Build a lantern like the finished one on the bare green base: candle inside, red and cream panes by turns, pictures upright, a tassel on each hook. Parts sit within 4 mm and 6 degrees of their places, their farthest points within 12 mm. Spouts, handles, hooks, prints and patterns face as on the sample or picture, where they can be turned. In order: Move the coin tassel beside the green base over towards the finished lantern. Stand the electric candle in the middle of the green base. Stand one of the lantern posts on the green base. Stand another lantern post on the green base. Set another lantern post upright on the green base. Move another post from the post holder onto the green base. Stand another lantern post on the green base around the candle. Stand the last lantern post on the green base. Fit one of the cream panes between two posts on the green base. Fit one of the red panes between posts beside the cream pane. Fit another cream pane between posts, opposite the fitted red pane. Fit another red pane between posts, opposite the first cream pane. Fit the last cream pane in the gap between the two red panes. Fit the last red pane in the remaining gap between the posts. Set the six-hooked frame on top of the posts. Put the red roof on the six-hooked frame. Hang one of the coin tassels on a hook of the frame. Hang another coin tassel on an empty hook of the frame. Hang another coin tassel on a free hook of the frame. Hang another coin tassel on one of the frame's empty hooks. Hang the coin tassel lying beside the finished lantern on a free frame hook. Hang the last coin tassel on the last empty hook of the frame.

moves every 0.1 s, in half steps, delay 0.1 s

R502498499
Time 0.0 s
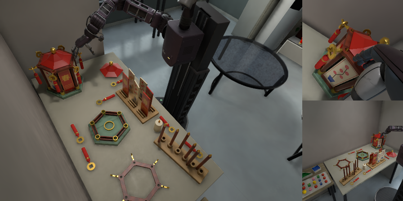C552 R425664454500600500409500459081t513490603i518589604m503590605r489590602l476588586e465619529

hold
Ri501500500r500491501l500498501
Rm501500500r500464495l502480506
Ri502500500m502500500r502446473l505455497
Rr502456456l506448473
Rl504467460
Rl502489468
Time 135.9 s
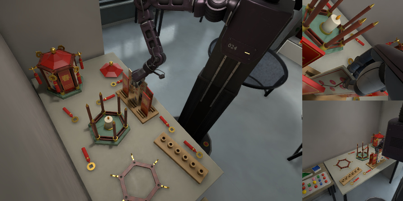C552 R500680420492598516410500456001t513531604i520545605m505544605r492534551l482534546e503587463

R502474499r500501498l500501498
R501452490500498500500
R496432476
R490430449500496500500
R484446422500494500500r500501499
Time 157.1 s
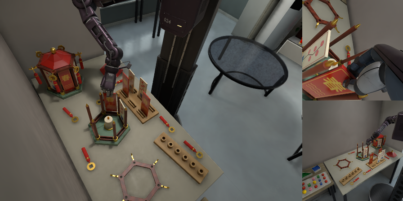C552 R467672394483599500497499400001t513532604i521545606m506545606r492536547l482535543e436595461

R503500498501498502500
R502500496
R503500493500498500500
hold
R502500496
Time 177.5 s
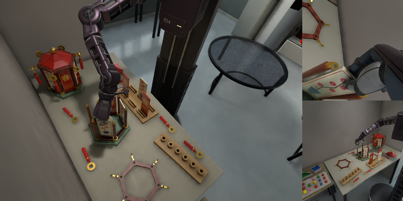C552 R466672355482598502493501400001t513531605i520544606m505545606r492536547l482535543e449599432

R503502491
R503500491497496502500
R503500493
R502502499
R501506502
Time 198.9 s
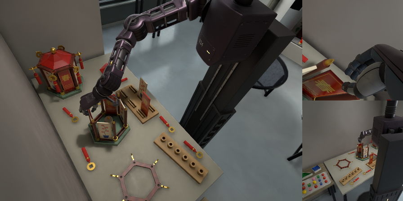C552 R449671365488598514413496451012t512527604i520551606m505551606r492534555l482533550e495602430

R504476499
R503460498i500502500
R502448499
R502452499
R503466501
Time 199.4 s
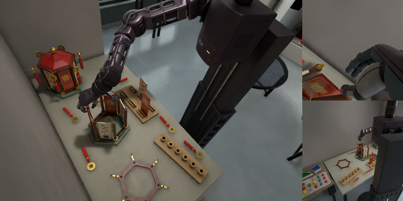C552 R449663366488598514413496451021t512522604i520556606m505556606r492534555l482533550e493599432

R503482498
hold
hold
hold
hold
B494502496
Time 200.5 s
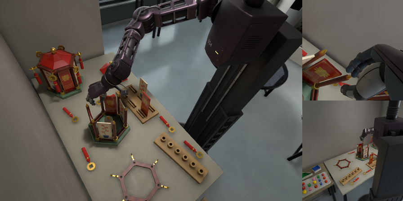C552 R460660374489598514410496457021t512522604i520557606m505556606r492534555l482533550e505596439

B441524455
B438525453
B439524454
B442523455
B447521460
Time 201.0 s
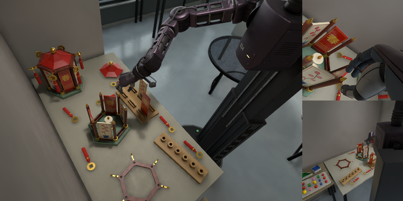C552 R487660391491598516404496471021t512522604i520557606m505556606r492534555l482533550e543596448

B454519465
B463515472
B474510480
B486505489
hold
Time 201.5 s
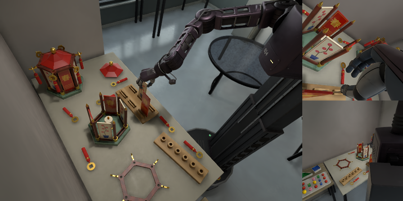C552 R510659401493598517402496483021t512522604i520557606m505556606r492534555l482533550e572596451

hold
hold
hold
hold
hold
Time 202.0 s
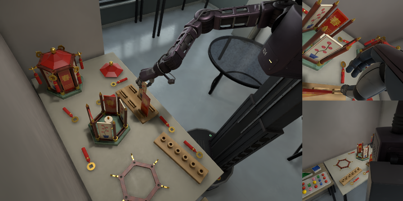C552 R509660401493598517401496483021t512522604i520557606m505556606r492534555l482533550e573596451

hold
hold
hold
hold
hold
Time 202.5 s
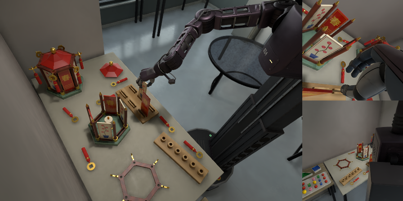C552 R509660401493598517401496483021t512522604i520557606m505556606r492534555l482533550e573596451

R503502508500494500500
R501506519500488500500
R503512537502480499500
R504516548501472497500
R503518558501466497500
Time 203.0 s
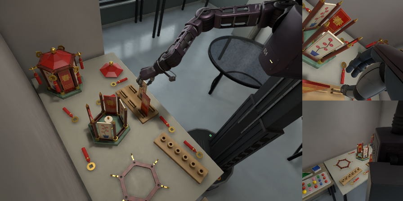C552 R510662406492598517404497474021t512522604i520557606m505556606r492534555l482533550e574596455

R501518559501466497500
R502518557501466497500
R502520557501466497500e511484538
R502524554501466497500
R502524549501470497500
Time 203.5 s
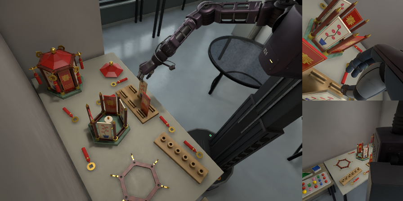C552 R510667421490598514416499446021t512522604i520557606m505556606r492534555l482533550e578595467

R502524535502480499500
R501520516500490500500
R503514501
hold
hold
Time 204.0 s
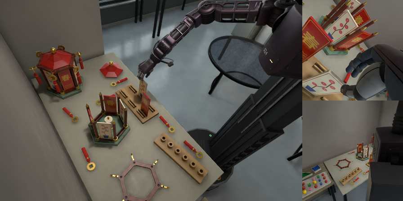C552 R510672427489599513423500437021t512522604i520557606m505556606r492534555l482533550e579594469

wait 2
R502498499
R502502499
R502510499
R503522498
R503532498
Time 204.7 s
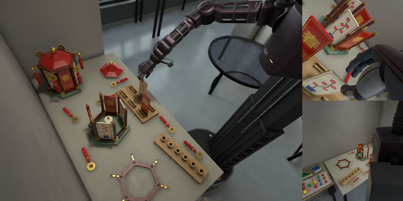C552 R510673427489599513423500437021t512522604i520557606m505556606r492534555l482533550e579595469

R503532498
R502526499
R502518499t500505500i500494500m500494500
R501510497
Rt500505500i500494500m500494500
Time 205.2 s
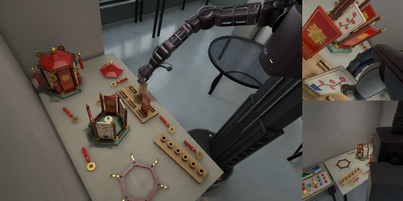C552 R510680427489599513423500436020t512523604i520556606m505555606r492534555l482533550e579599466

Rt500504500i500494499m500494499
R503498498t500504500i500494500m500494500
Rt500504500i500494500m500494500
Rt500504500i500495500m500495500
Rt500502499i499498499m500499499
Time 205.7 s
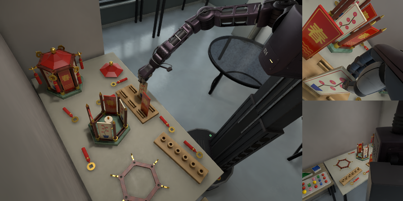C552 R510680427489599513423500437003t512529605i520545606m506545606r492534555l482533550e579600466

Rt501507498i499498499m499498498r500500499l501500499
Rt502512496i499496498m499496497r500500497l501500498
hold
Ri499494498m500494498l500500498
Rt501510497r500500498l500500498
Rr500500498
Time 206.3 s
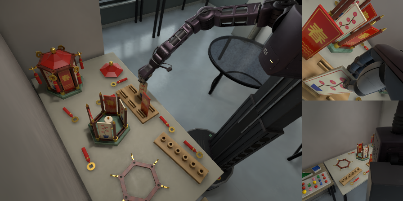C552 R510680427489599513423500437001t513531604i520545605m505545605r492534553l482533548e579600466

Rr500500498l501500498
hold
Rt501511496i498495498r500500498l500500498
hold
R502486499
R503470501i499495498m499495497r500501498l500501499
R508442504501498502500e498458533
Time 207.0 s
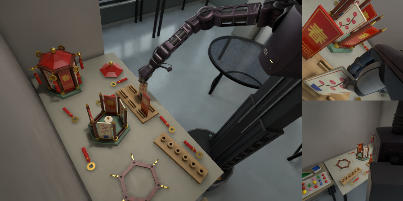C552 R510680427489599513423500437001t513531604i520544606m506544606r492534549l482533544e579599466

R515422512503494501500e502442547
R525410527502488499500
R535412541500484500500
R549418559500478500500
R559428569500472500500r500501499l500501499
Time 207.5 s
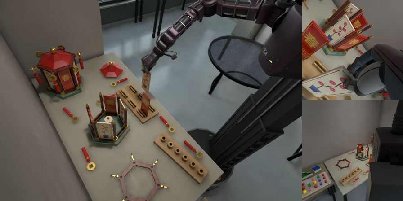C552 R514662433488598513427500431001t513531604i520545606m505544605r492534548l482534544e582586479

R564434577501470497500
R565438579501468497500
R567440578500468500500
R565440579500468500500
R566440581502468499500
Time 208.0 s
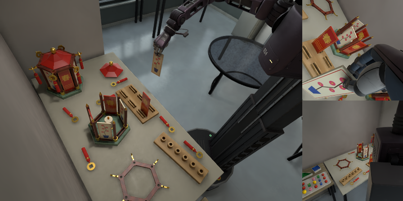C552 R527647449485598511444500417001t513531604i520545606m505544605r492535547l482535543e599577498

R565440579501466497500
R565442579499466498500
R564442580499468498500
R565442582500468500500t500510497r499501500
R564440580502468499500
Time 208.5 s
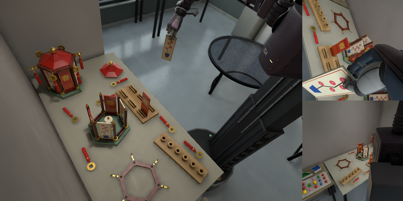C552 R543633469483598506469500405001t513531604i520545606m505544605r492535547l482535543e618575509

R561444577502470499500
R553450568502474499500
R542462551500480500500
R526474531499486498500
R512488514
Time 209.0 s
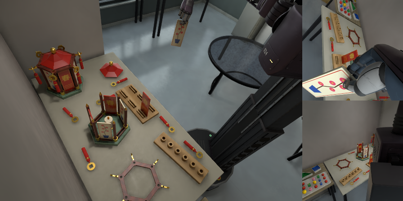C552 R557619488482598503492501400001t512531604i520545605m505544605r491536547l482535543e630573513

hold
hold
hold
R502498499
B501499502
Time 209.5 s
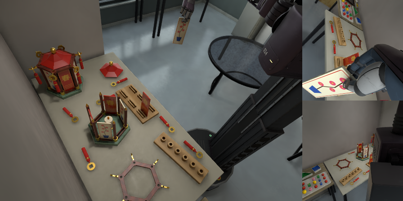C552 R560617491482598501497501400001t512531604i520545605m505544605r491536547l482535543e631572513

B503496508
B507493518
B511489528
B515485537
B519481545
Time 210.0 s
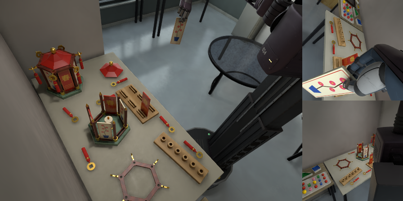C552 R554617489482598501501501400001t512531604i520545605m505544605r491536547l482535543e623572514

B522478553
B525475560
B528473567
B531471573
B533470577
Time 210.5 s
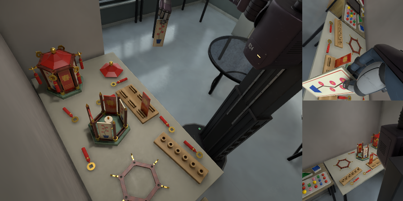C552 R525617478482598497521501402001t512531604i520544605m505544605r491536547l482535543e588572516

B534468580
B535467583
B535467585
B535467583
B535467583
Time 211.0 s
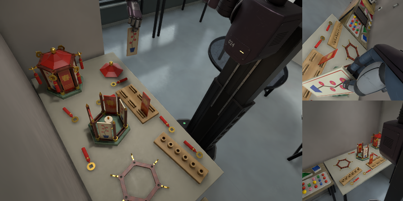C552 R488617451484598492549501413001t512531604i520544605m505544605r491536547l482535543e538572506

B535468581
B533470578
B531471574
B528473568
B525475561
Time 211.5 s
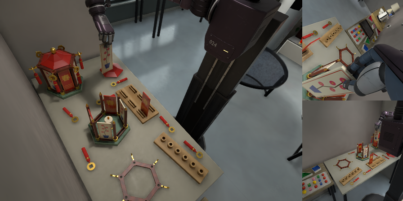C552 R462617415487598488572501431001t512531604i520544605m505544605r491536547l482535543e493572482

B522478553
B519481546
B515485537
B512488529
B508492520
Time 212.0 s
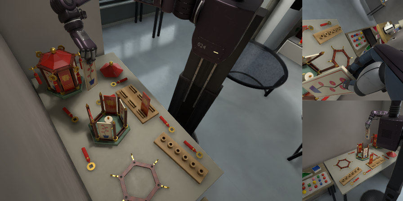C552 R450617388490598486584501445001t512531604i520544605m505544605r491536547l482535543e469572460

B504496509
Rt500511496
hold
hold
R502500499
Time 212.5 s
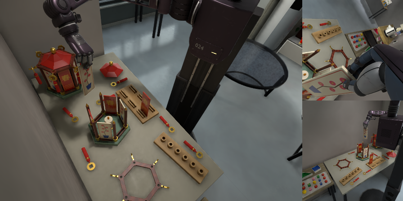C552 R449617383490598485586501448001t512531604i520545605m505545605r491536547l482535543e465572455

hold
hold
hold
hold
R506510498
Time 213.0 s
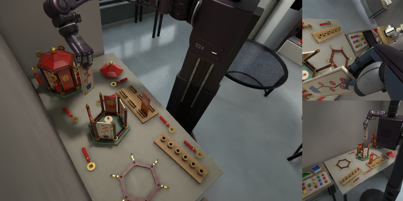C552 R449617383490598485586501448001t512531604i520545605m505545605r491536547l482535543e465572455

R511526498
R517554496
R522576493
R528596491500502500500
R529604493
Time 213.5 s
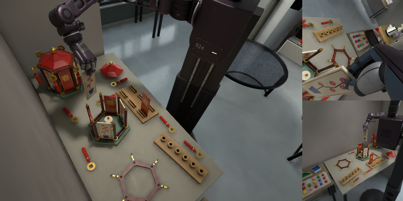C552 R452627382490598485586501448001t512531604i520545605m505545605r491536547l482535543e465574455

R524608496
R514606500
R505590504
R497574507
R493560507e496516476
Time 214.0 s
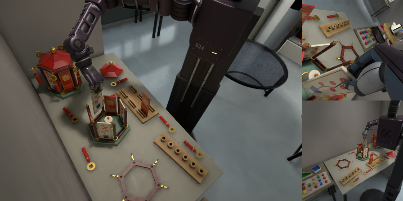C552 R456653381490598486585501448001t512531604i520545605m505545605r491536547l482535543e464581451

R489556509
R486556512
R485554513
R483542511
R487530509
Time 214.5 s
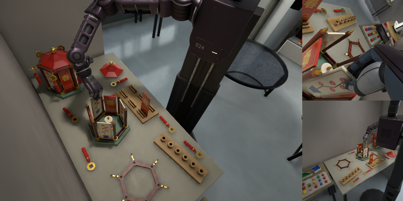C552 R452668384490598485585501447001t512531604i520545605m505545605r491536547l482535543e464586446

R494516506
hold
hold
hold
hold
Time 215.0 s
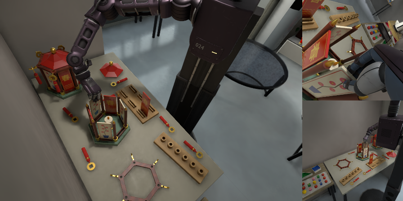C552 R450672385490598485585501448001t512531604i520545605m505545605r491536547l482535543e464589444

R502498499
R503498498
R507498496500502500500
R509498496
R509500496
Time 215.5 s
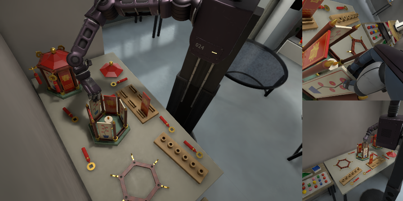C552 R450672385490598485585501447001t512531604i520545605m505545605r491536547l482535543e464589444

R508500497
R506502498
R502504499
R502506499
R502508499
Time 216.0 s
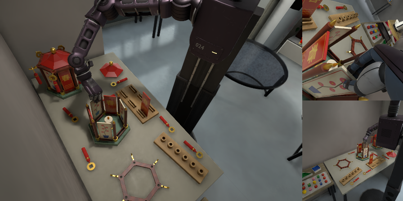C552 R451673384490598486585501447001t512531604i520545605m505545605r491536547l482535543e464589444

R503508501
R503510501
R503510501
R502510499
R500508500
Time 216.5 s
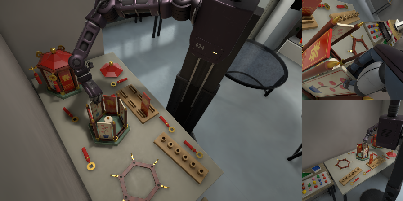C552 R451675384490598486585501447001t512531604i520545605m505545605r491536547l482535543e464591443

R499508503
R498508504
R498508504
R497506502
R497506502
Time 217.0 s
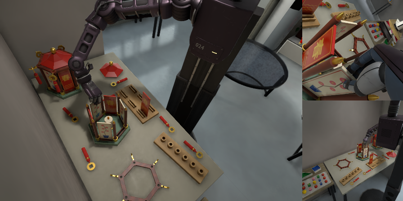C552 R451678385490598485585501447001t512531604i520545605m505545605r491536547l482535543e464592442

R498506501
hold
hold
hold
Rt501506498i499498499m500497499
Rt501500500i500499500m500499500
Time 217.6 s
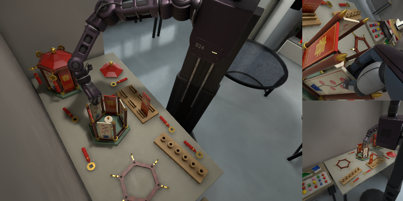C552 R450679385490598485585501447001t512531604i520545605m505545605r491536547l482535543e465593441

Rt500498500i500502500m500502500
Rt500496500i500504500m500504500
Ri500504500m500504500
Ri500505500m500505500r500500501l500500501
Rt500501500r500498503l500499503
